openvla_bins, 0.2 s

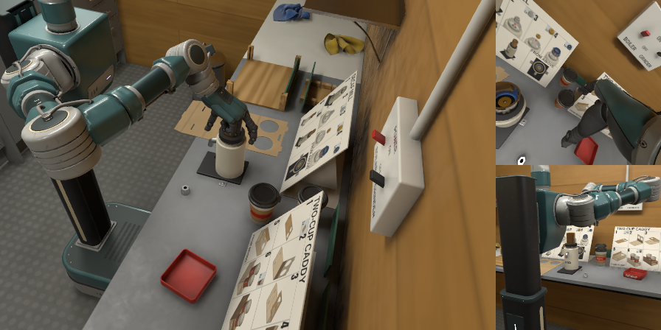R -46 -84 928, -9 69 72, 96 24 -11, 96, tips 15 -12 123, 23 106 124, 6 106 125, -10 40 66, -21 38 62. Base. Camera 912, 8 -69 -72

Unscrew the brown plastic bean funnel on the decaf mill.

129 116 120 125 143 145 255 128 128 128 128 128 128 128 128 128 128 128 128 128 128 127 128 128 128
